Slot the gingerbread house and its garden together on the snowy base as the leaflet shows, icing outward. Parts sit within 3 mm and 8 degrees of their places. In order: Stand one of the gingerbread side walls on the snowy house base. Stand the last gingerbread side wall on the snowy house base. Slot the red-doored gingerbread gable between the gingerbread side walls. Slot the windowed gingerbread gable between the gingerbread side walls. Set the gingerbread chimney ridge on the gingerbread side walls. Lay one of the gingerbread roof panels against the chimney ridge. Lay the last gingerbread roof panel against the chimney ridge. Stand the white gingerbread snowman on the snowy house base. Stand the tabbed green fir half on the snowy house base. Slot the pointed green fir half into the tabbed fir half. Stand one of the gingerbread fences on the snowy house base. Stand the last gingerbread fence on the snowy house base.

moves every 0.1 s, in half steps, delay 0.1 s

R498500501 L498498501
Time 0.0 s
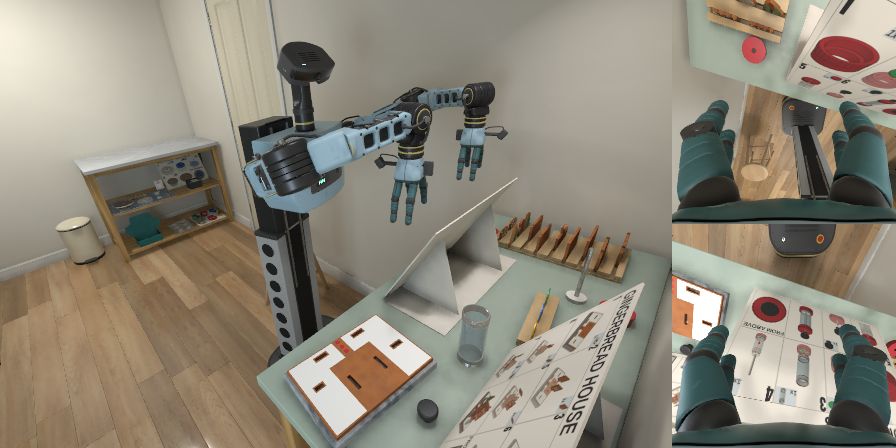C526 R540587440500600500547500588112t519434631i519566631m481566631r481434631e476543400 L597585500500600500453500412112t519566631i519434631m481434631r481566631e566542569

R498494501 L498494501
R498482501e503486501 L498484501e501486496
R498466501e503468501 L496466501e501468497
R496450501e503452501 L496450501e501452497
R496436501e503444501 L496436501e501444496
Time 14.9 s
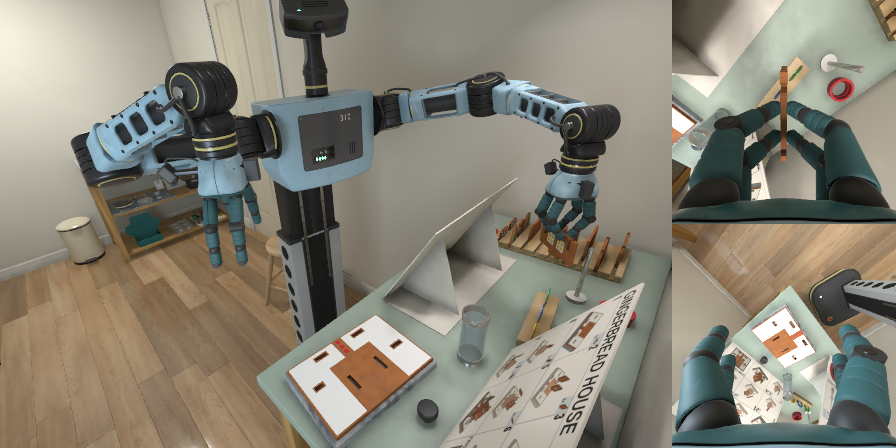C526 R448560364500600500497500600112t519434631i519566631m481566631r481434631e385532398 L607590399500600501600500496002t519509631i519491631m481491631r481509631e591528474

B496478430
B496480433
B496482440
B497484450
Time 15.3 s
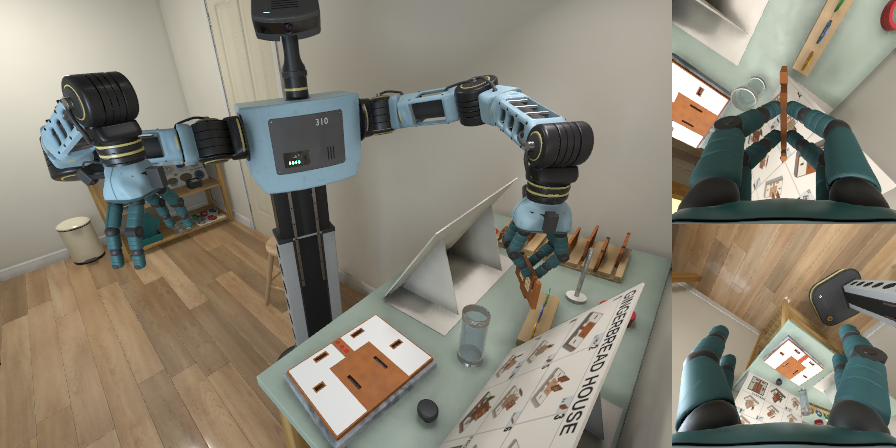C526 R414560369500600500517500599112t519434631i519566631m481566631r481434631e359532415 L576590371500600501597500476002t519509631i519491631m481491631r481509631e576528448

B498488463
B499493478
hold
hold
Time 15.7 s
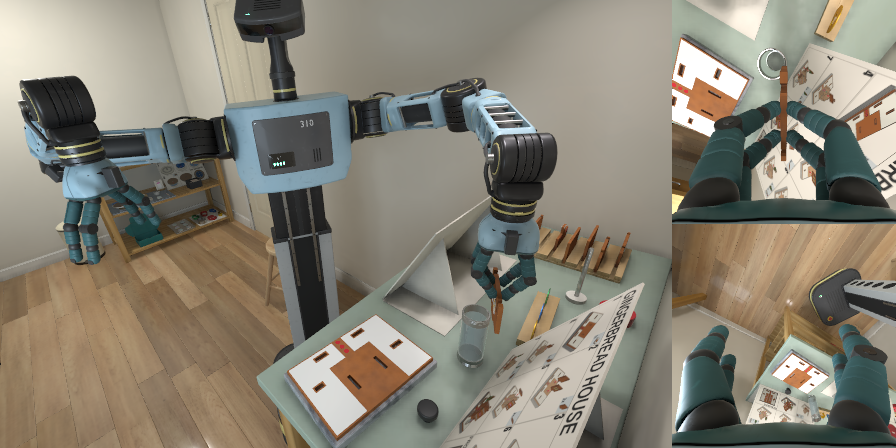C526 R401560372500600500524500597112t519434631i519566631m481566631r481434631e350532422 L563590362501600501595500469002t519509631i519491631m481491631r481509631e569528439

hold
hold
hold
L488500502
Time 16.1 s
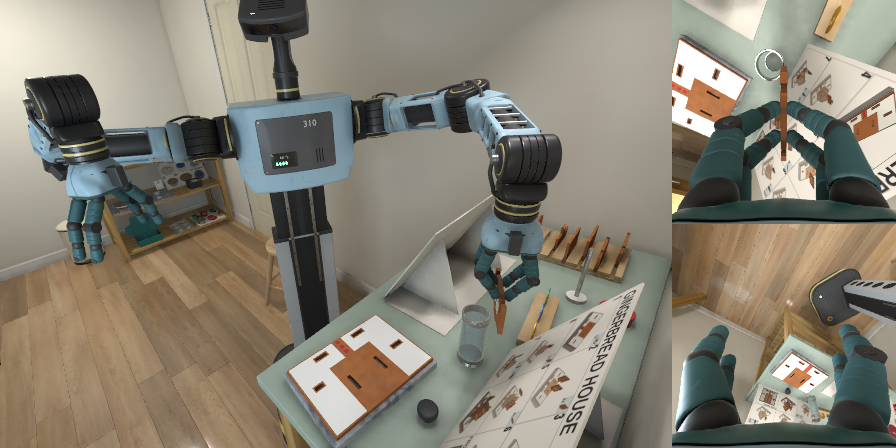C526 R402560372500600500524500597112t519434631i519566631m481566631r481434631e351532422 L565590363500600500595500469002t519509631i519491631m481491631r481509631e569528439

L479506501
L454516502500498500500
L426526501500490500500
L396534499498466501500
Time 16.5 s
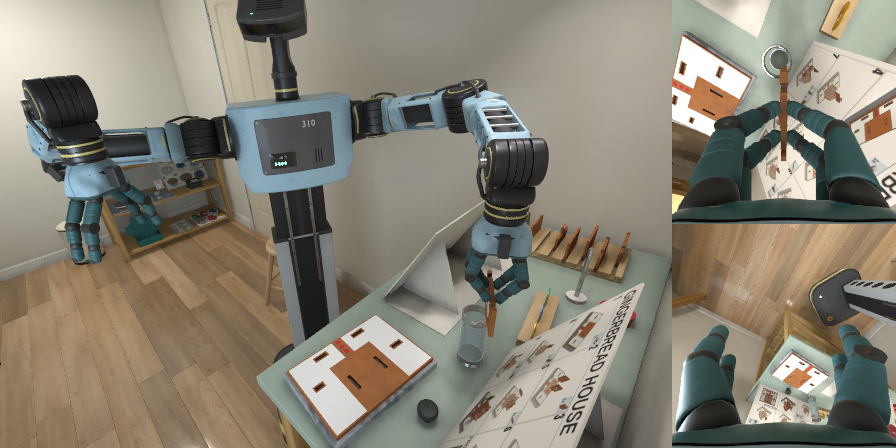C526 R402560372500600500524500597112t519434631i519566631m481566631r481434631e351532422 L558593362500600501596500471002t519509631i519491631m481491631r481509631e568528438

L375540495499440503500
L365544497499416503500t500493497i500513493r500489495
L363546498499402503500
L365550497499396503500
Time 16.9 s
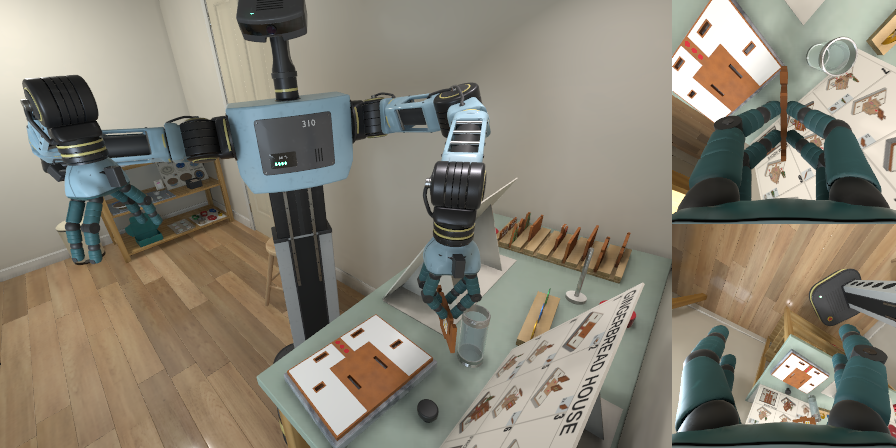C526 R402560372500600500524500597112t519434631i519566631m481566631r481434631e351532422 L536600361500600500599500512002t519509631i519491631m481491631r481509631e561530432

L368552498499400503500
L372554499499422503500
L380556498496446501500
L397558498496470501500
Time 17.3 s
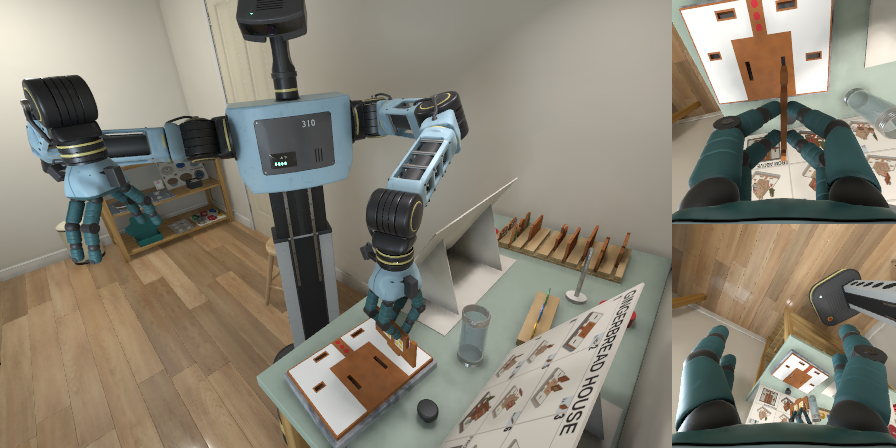C526 R402560372500600500524500597112t519434631i519566631m481566631r481434631e351532422 L515609360500600500582500557002t519509631i519491630m481491631r481509631e549533426

L413560499
L434558500
L454556502
L475550500
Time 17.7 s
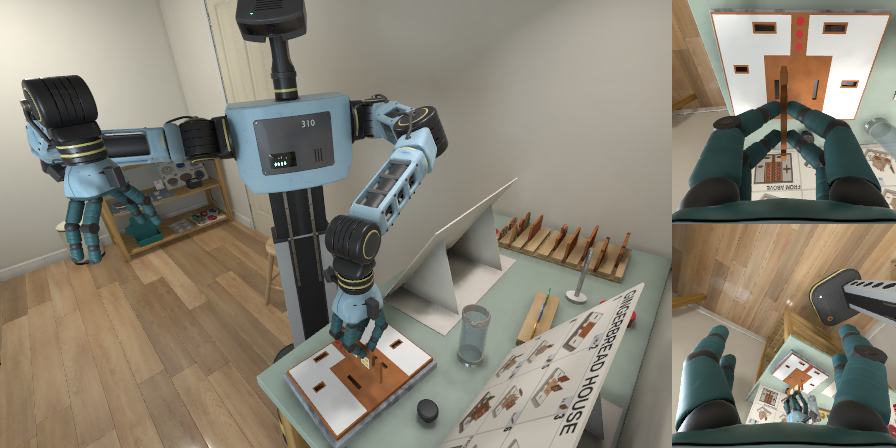C526 R402560372500600500524500597112t519434631i519566631m481566631r481434631e351532422 L502619359500600499578501562002t519509631i519491630m481491631r481509631e540539422

L488542502
L497528503
L501516502
hold
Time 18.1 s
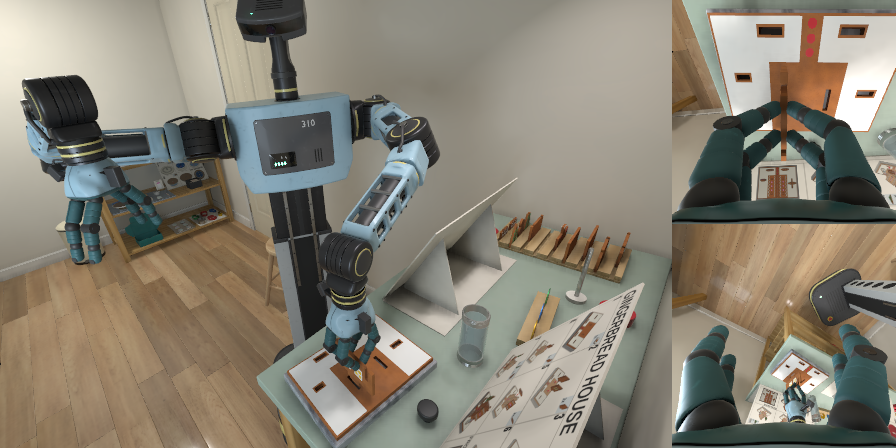C526 R402560372500600500524500597112t519434631i519566631m481566631r481434631e351532422 L500625359499600499579501562002t519509631i519491630m481491631r481509631e537543422

L501502504
L501500504
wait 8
L499498503502500499500
L496500501504500499500
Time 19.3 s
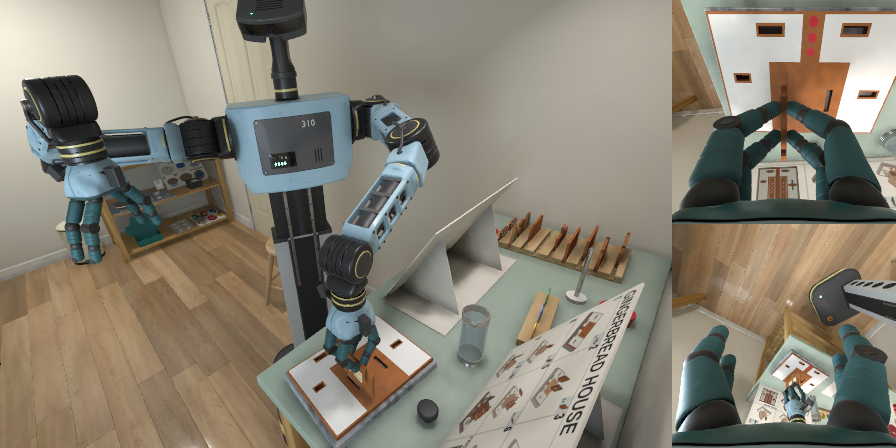C526 R402560372500600500524500597112t519434631i519566631m481566631r481434631e351532422 L500626359499600499579501562002t519509631i519491630m481491631r481509631e537543422

hold
L497502503
L501504504
L501506504
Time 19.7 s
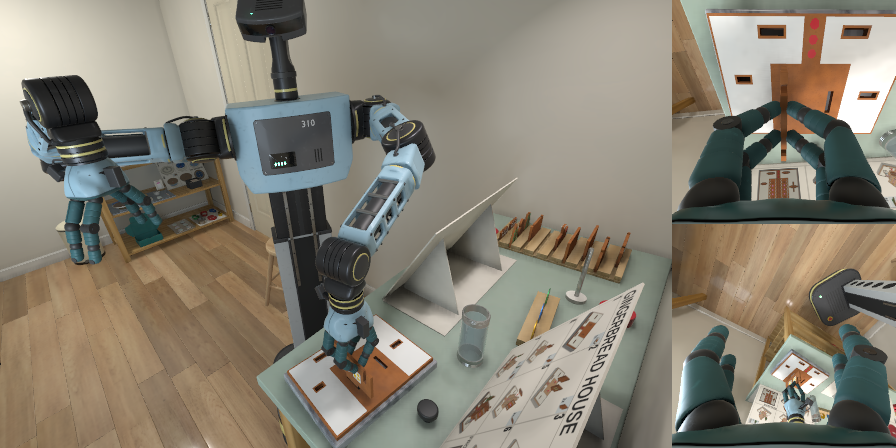C526 R402560372500600500524500597112t519434631i519566631m481566631r481434631e351532422 L499626359500600500579500562002t519509631i519491630m481491631r481509631e535544422

L503508503
L501508504
hold
Li500512495
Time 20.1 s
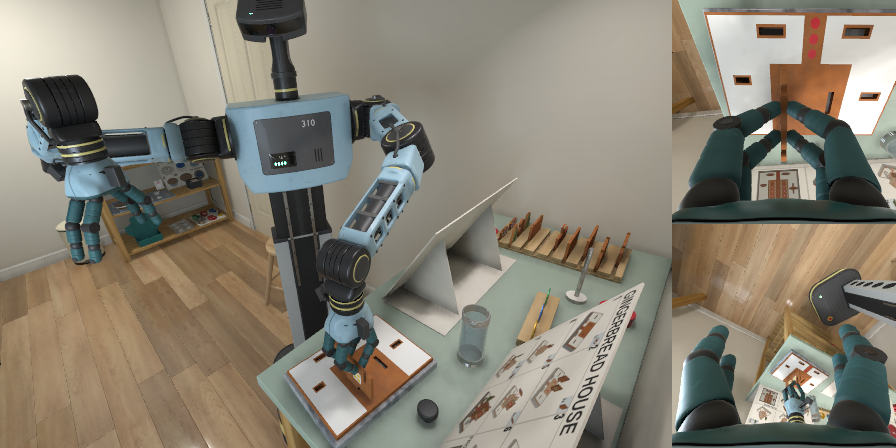C526 R402560373500600500524500597112t519434631i519566631m481566631r481434631e351532422 L499627359500600500579500562002t519509631i519491630m481491631r481509631e535545422

hold
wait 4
L501498504
L501492504
L503490501
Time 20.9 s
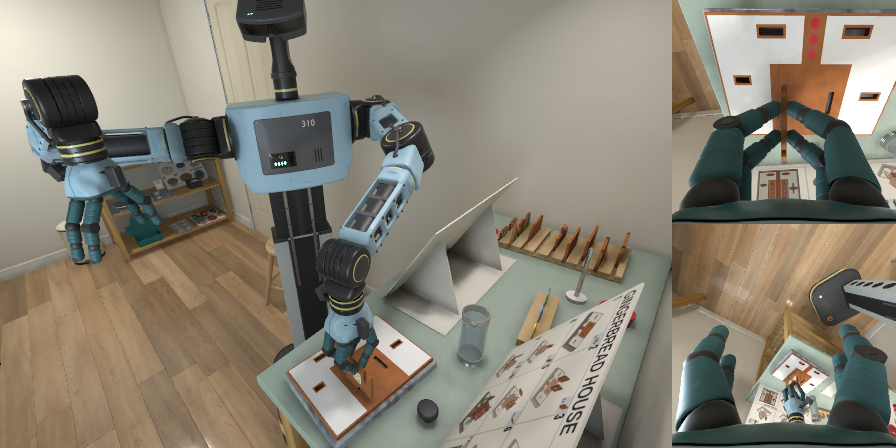C526 R402560372500600500524500597112t519434631i519566631m481566631r481434631e351532422 L499627359500600500579500562002t519509631i519490630m481491631r481509631e535545422

hold
L501494504
hold
hold
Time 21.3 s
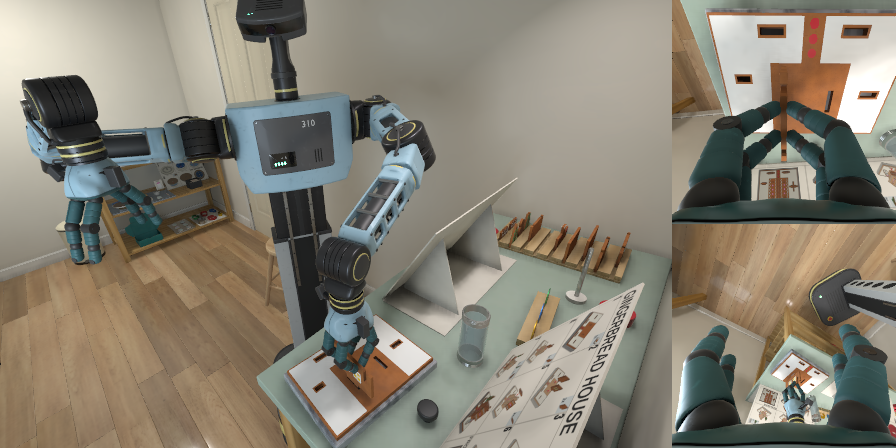C526 R402560372500600500524500597112t519434631i519566631m481566631r481434631e351532422 L499626359500600500579500562002t519509631i519490630m481491631r481509631e535544422

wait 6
L503498503
hold
L503500503
hold
L501504504
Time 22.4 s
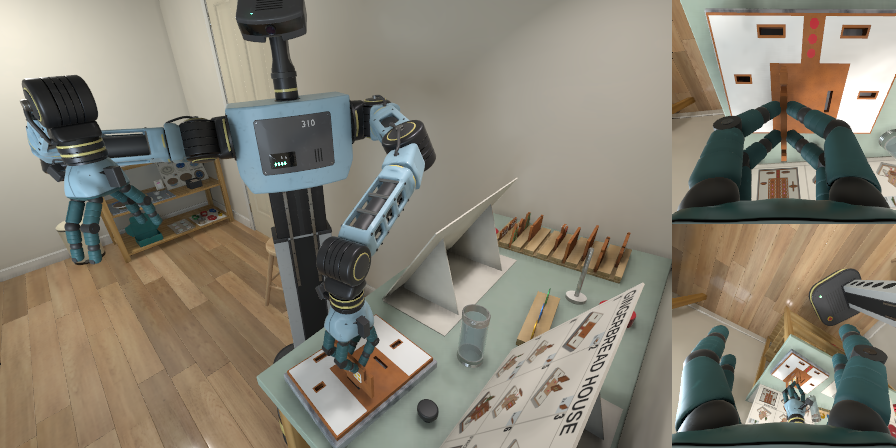C526 R402560372500600500524500597112t519434631i519566631m481566631r481434631e351532422 L499626359500600500579500562002t519509631i519490630m481491631r481509631e535544422

L501506504
L501508504
L501508504
L501506504
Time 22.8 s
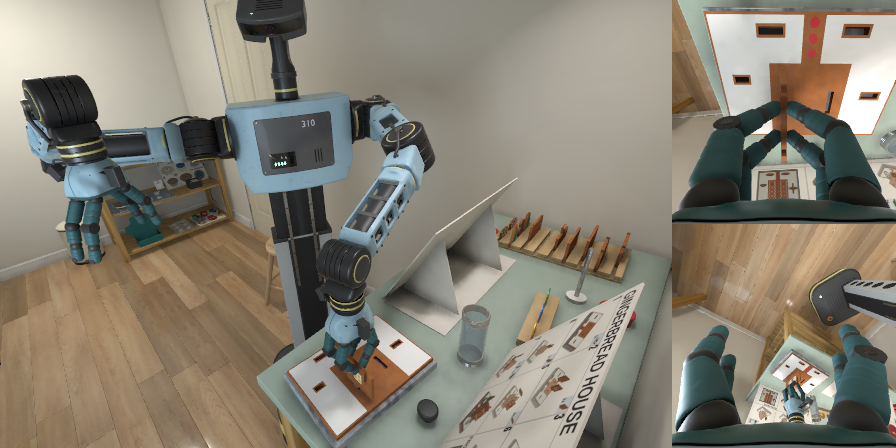C526 R402560372500600500524500597112t519434631i519566631m481566631r481434631e351532422 L499627359500600500579500562002t519509631i519490630m481491631r481509631e535545422

hold
hold
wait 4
L501502504
L501508504t500495498i500509496m500510496r500491496
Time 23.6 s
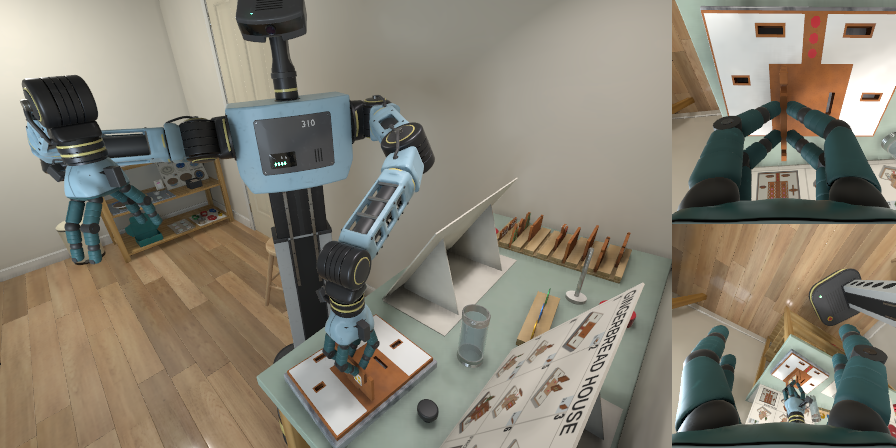C526 R402560372500600500524500597112t519434631i519566631m481566631r481434631e351532422 L499628359500600500579500562002t519509631i519490630m481491631r481509631e535545422

Lt500498500i500503499m500503499r500497499
Lt500501500i500499500m500499500r500501500
Lt500503500i500497500m500497500r500503500
Lt500504500i500496500m500496500r500504500
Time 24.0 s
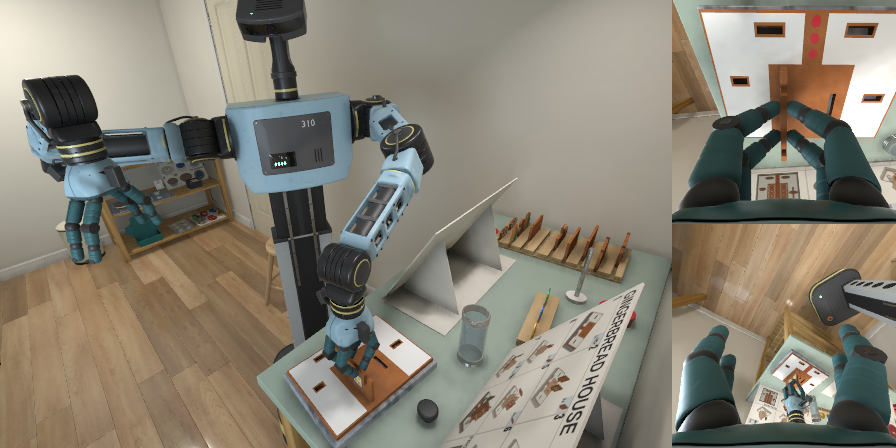C526 R402560372500600500524500597112t519434631i519566631m481566631r481434631e351532422 L499629359500600500579500562006t519510631i519489631m481489631r481511631e535546422

hold
Lt500503500m500497500r500503500
Lt500502500
L501496504t500502500i500499500
L501482504m500499500r500501500
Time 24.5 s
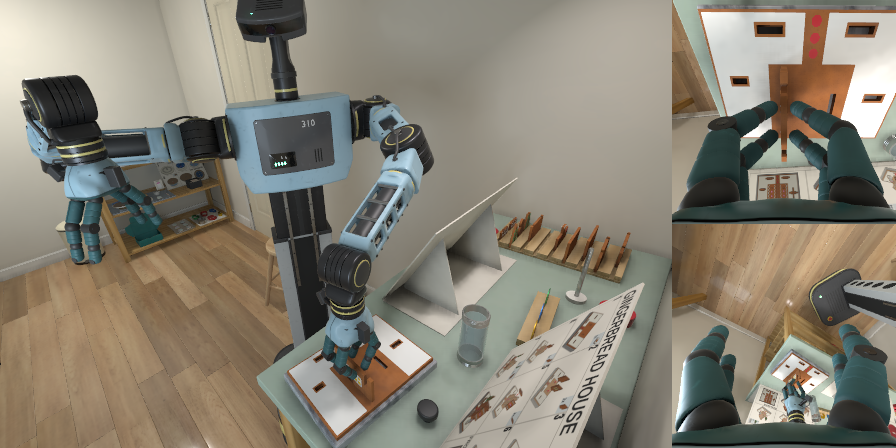C526 R402560372500600500524500597112t519434631i519566631m481566631r481434631e351532422 L499629359500600500579500562013t519515631i519486631m481486631r481514631e535546422

L506464504i500499500
L527432511
Re501498497 L557408522e567430515
L592398537
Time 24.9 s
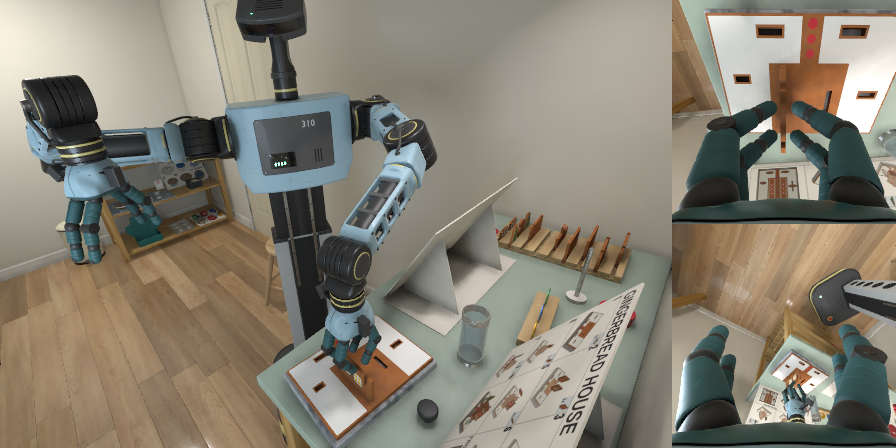C526 R402560372500600500524500597112t519434631i519566631m481566631r481434631e351532422 L501622359500600500579500562015t519515631i519485631m481485631r481515631e541539423

L620402551
L638412559503502501500
L646422565504506501500
L649434568504514499500
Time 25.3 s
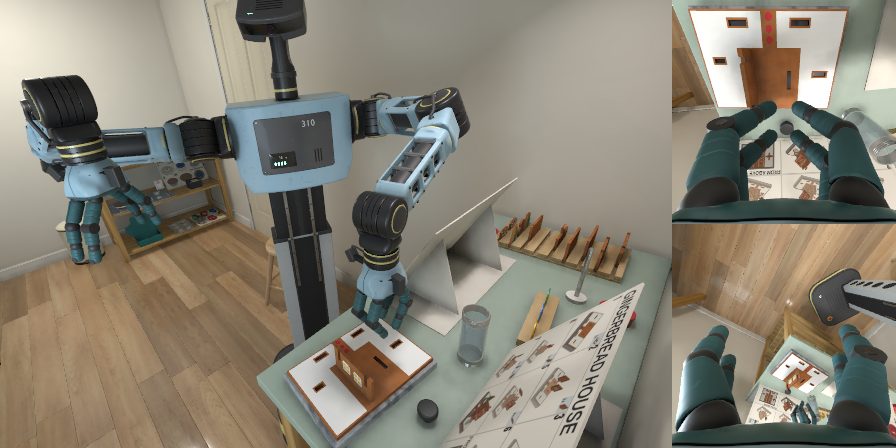C526 R402560372500600500524500597112t519434631i519566631m481566631r481434631e351532422 L521606367500600499579501561015t519515631i519485631m481485631r481515631e561527433

L653444571502522499500
L655454577502530499500
L654462581502536499500
L654474587504540499500
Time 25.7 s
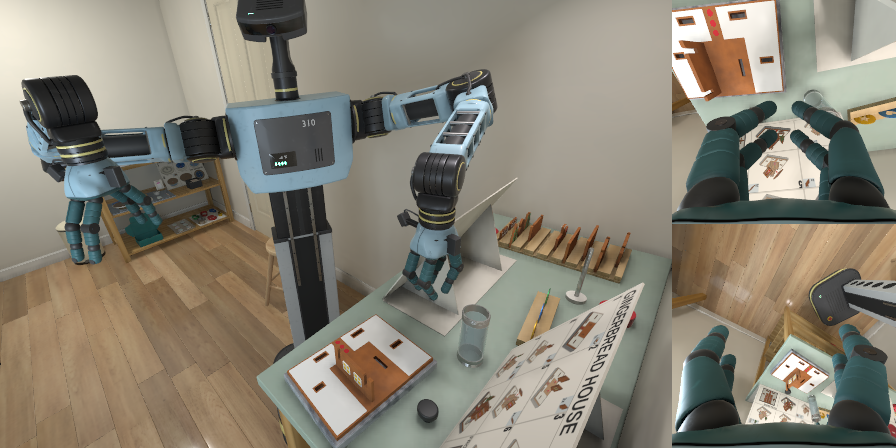C526 R402560372500600500524500597112t519434631i519566631m481566631r481434631e350532422 L546597379500600499586501550015t519515631i519485631m481485631r481515631e578524450

L654482592504544499500e564508613
L651492597504548499500
L648496600502550499500
L645502603502552499500
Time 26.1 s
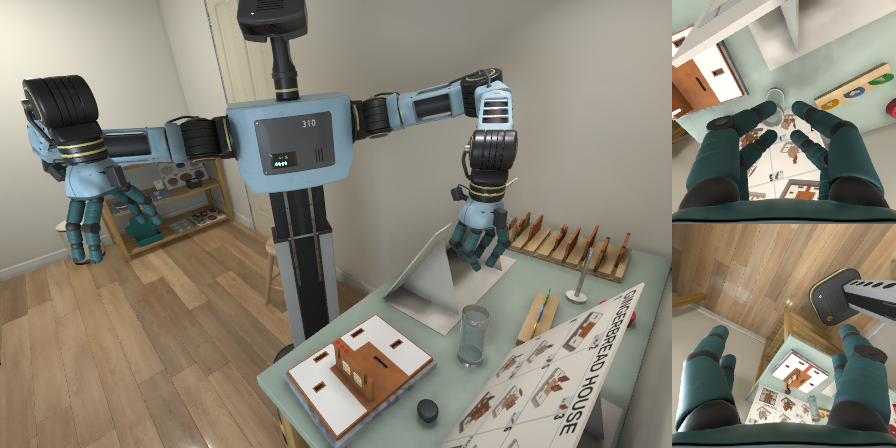C526 R402560372500600500524500597112t519434631i519566631m481566631r481434631e351532422 L571594394500600499596500527015t519516631i519485631m481485631r481515631e589526471

L642504607502554499500
L641508609503554497500
L638508612501554497500
L636510615501554497500
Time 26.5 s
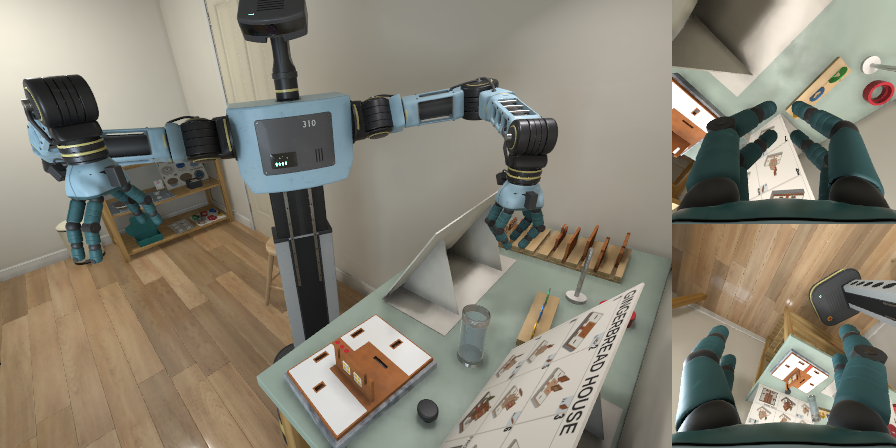C526 R402560373500600500524500597112t519434631i519566631m481566631r481434631e351532422 L595594411499600499600501496015t519516631i519485631m481485631r481515631e592534490

L633512618501554497500
L630516621503554497500
L627518625504552499500
L622520629504548499500
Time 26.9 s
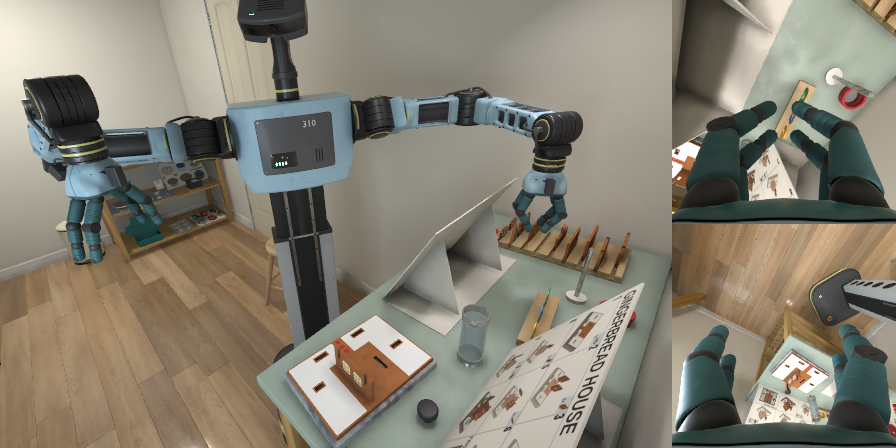C526 R402560373500600500524500597112t519434631i519566631m481566631r481434631e351532422 L617597430499600499594500466015t519516631i519485631m481485631r481515631e591540504

L619522632501546497500e484532550
L611526639501542497500e483532548
L603532642501538497500e483528542
L593538647501532497500e484526538
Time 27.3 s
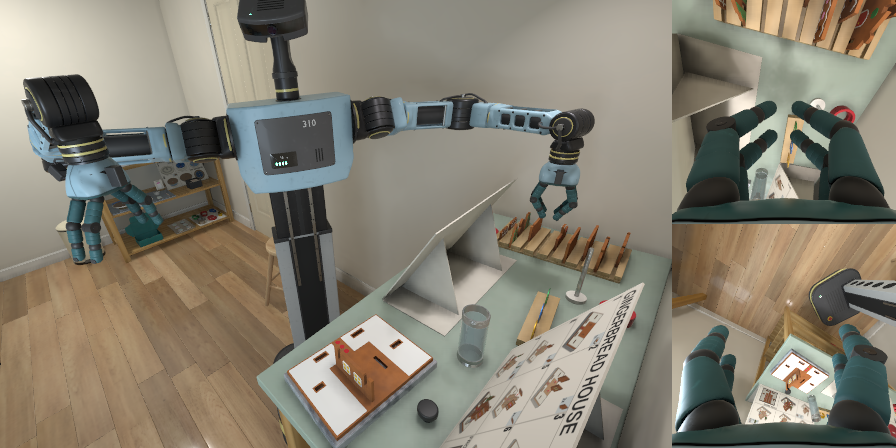C526 R402560372500600500524500597112t519434631i519566631m481566631r481434631e351532422 L637600452499600499582500443015t519516631i519485631m481485631r481515631e588545512

L585542650501526497500e487522530
L575550652503518497500
L563556647
L549562631
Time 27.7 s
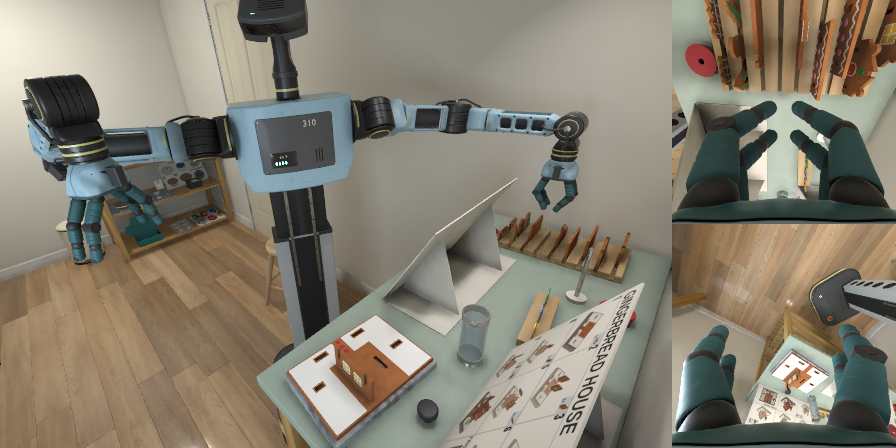C526 R402560373500600500524500597112t519434631i519566631m481566631r481434631e351532422 L651608476499600499573500432015t519516631i519485631m481485631r481515631e586548517

L535564611
L523564583
L514560557502500499500e504512488
L508544533
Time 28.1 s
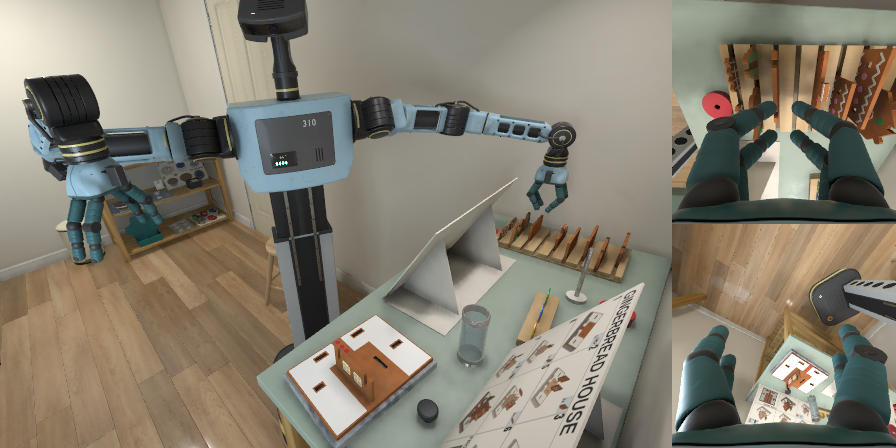C526 R402560373500600500524500597112t519434631i519566631m481566631r481434631e351532422 L656619493500600500572500431015t519515631i519485631m481485631r481515631e585549517

L503528516
L501514508
hold
L499500503499500498500
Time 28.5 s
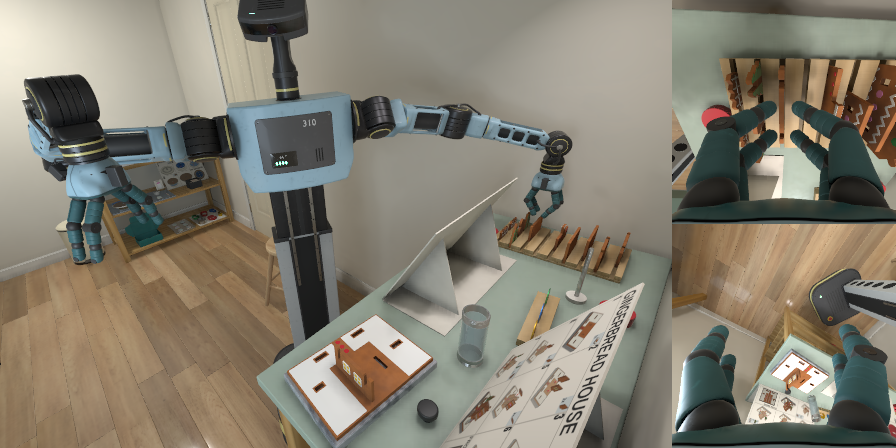C526 R402560372500600500524500597112t519434631i519566631m481566631r481434631e351532422 L657624496499600500572501431015t519515631i519485631m481485631r481515631e586550516

hold
hold
hold
hold
hold
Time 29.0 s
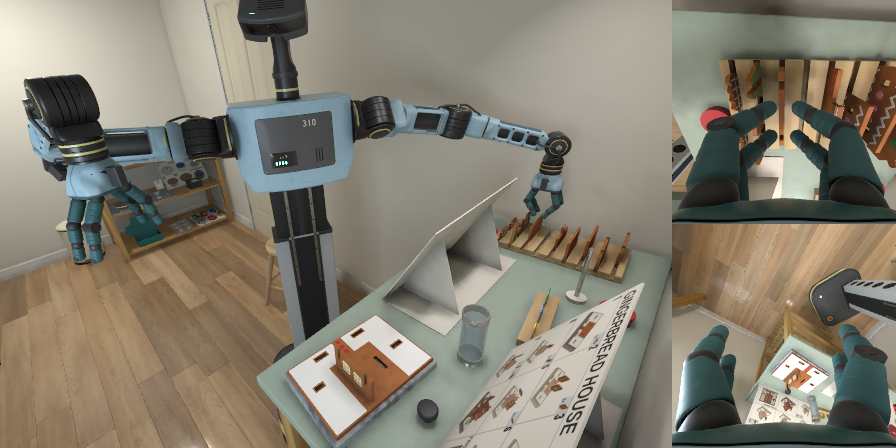C526 R402560372500600500524500597112t519434631i519566631m481566631r481434631e351532422 L658624496500600500572500431015t519515631i519485631m481485631r481515631e586550516

L496498501
L494498500
hold
hold
hold
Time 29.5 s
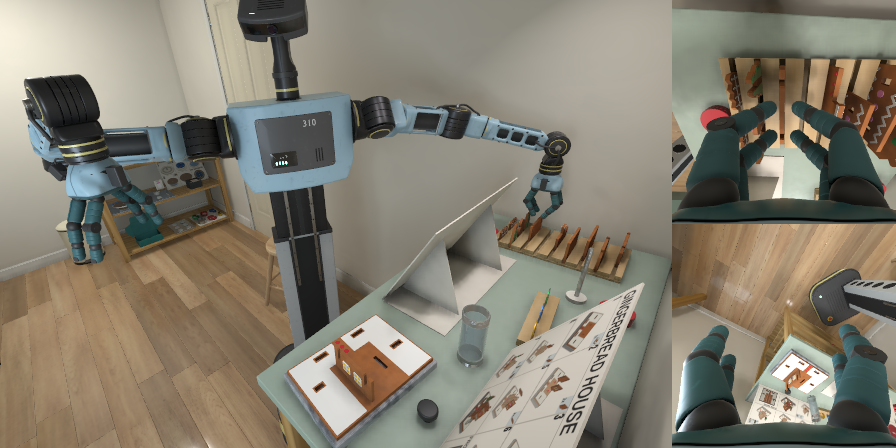C526 R402560373500600500524500597112t519434631i519566631m481566631r481434631e351532422 L657624496500600500572500431015t519515631i519485631m481485631r481515631e585551516

L494508500
L492520501
L492530501
L494534502
L496530501
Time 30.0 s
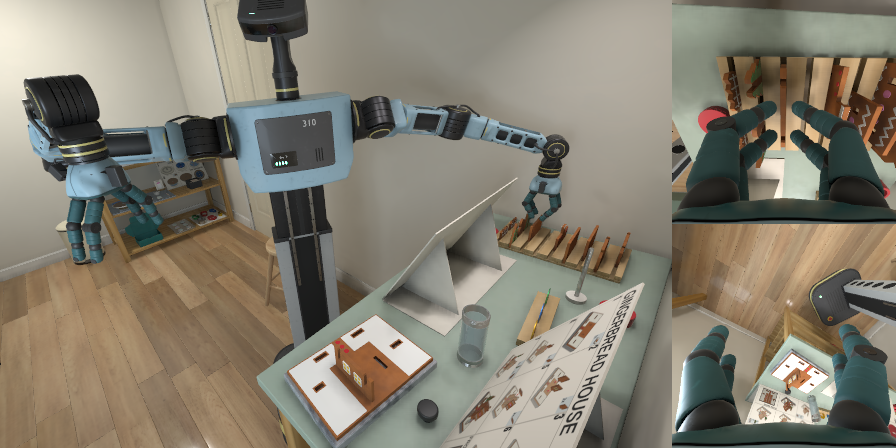C526 R402560373500600500524500597112t519434631i519566631m481566631r481434631e351532422 L656628496500600500572500431015t519515631i519485631m481485631r481515631e585551516

L496524501
L497514503
L498506501
hold
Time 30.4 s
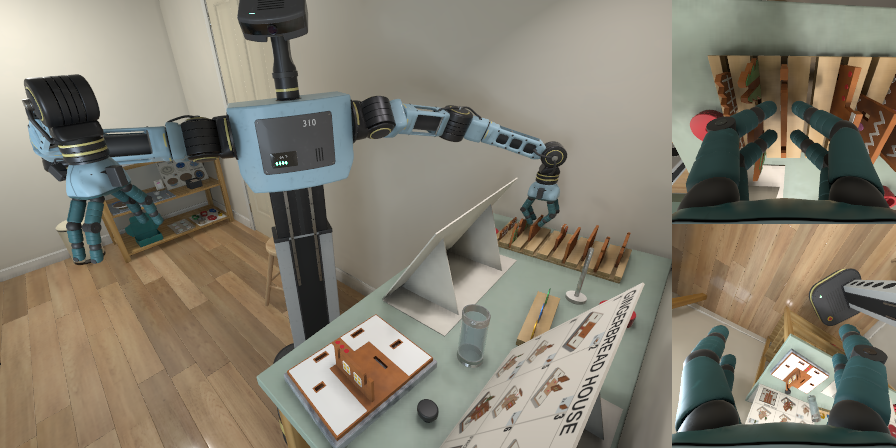C526 R402560372500600500524500597112t519434631i519566631m481566631r481434631e351532422 L656632496500600500572500431015t519515631i519485631m481485631r481515631e586552515

Lt500495500i500504500m500505500r500496500
hold
Lt500495500i500504500r500496500
Lt500495500i500505500m500505500r500496500
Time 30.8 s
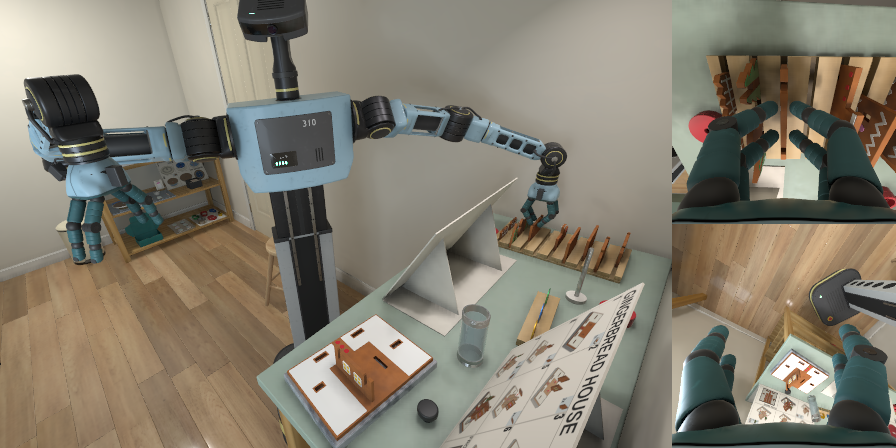C526 R402560372500600500524500597112t519434631i519566631m481566631r481434631e351532422 L656632496500600500572500431008t519511631i519488631m481488631r481512631e586552515

Lt500495500m500505500r500496500
Lt500499500i500499500m500501500r500495500
Lt500497498i500504498m500504498r500496498
Lt500494496i500510495m500509495r500492496
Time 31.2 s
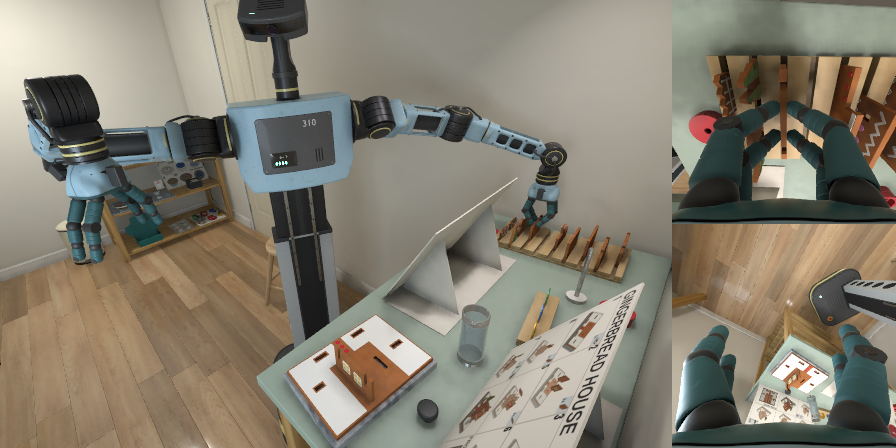C526 R402560373500600500524500597112t519434631i519566631m481566631r481434631e351532422 L656632496500600500572500431005t519509632i519488632m481489632r481510632e586552515

Lt500491496i500515494m500515493r500488494
L499498503
L499496503i500513495m500513494r500489495
L499484503
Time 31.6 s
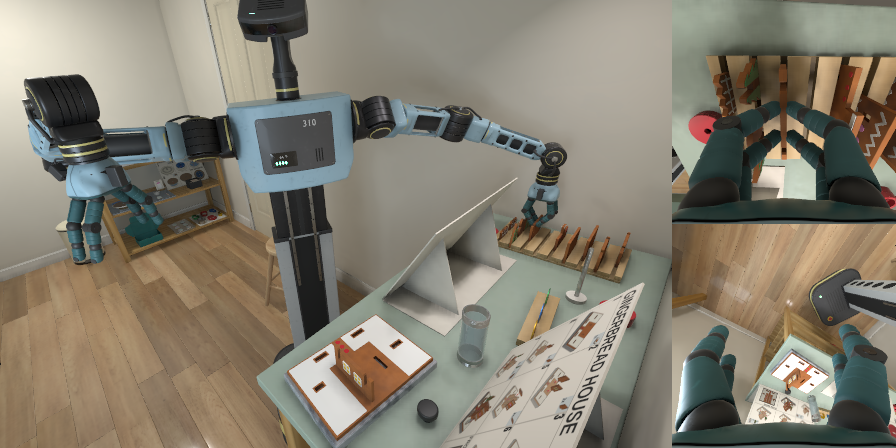C526 R402560373500600500524500597112t519434631i519566631m481566631r481434631e351532422 L656632496500600500572500431002t519508631i519490631m481491631r481509631e586552515

L498472501
L496464501
L496464501
L497474503
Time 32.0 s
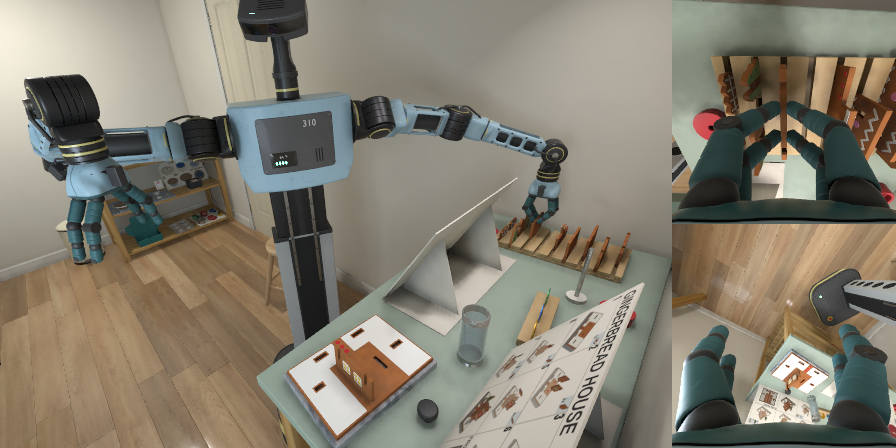C526 R402560373500600500524500597112t519434631i519566631m481566631r481434631e351532422 L656628496500600500572500431002t519508631i519490631m481491631r481509631e585551517

L498484501
hold
hold
hold
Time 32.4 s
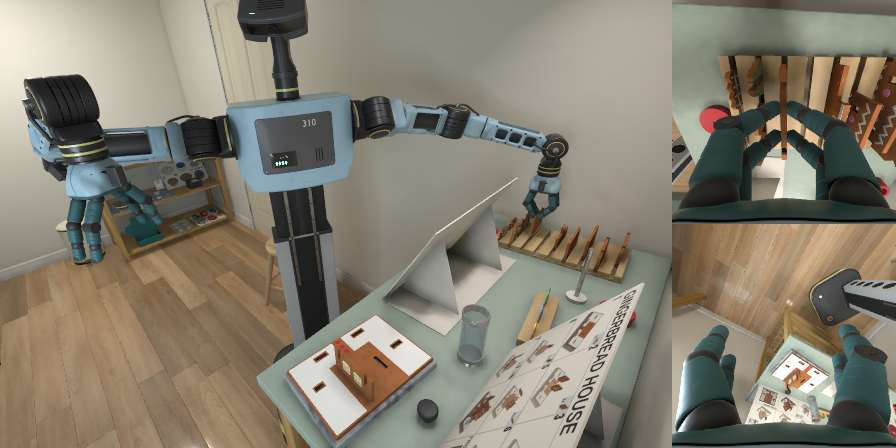C526 R402560372500600500524500597112t519434631i519566631m481566631r481434631e351532422 L656625496500600500572500431002t519508631i519490631m481491631r481509631e585550517

hold
L498490501
L496476495
L491454475
L484436448500502500500e498494507
